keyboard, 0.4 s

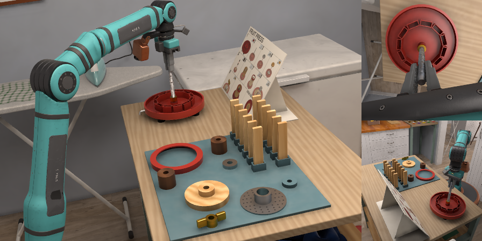R -112 628 1805, 0 100 0, 57 0 -82, 15. Base. Camera 820, -5 43 90, 99 11 0

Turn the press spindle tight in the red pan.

> e47 x15
